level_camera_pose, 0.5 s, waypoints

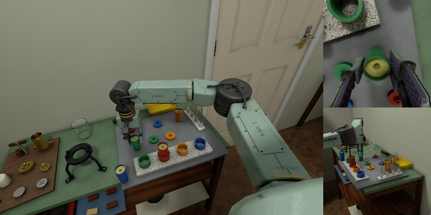R -162 517 469, 0 100 0, -100 0 1, 42. Base. Camera 596, -5 60 80, 100 8 0
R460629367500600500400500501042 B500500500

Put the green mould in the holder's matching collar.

R460623366500600500400500501035
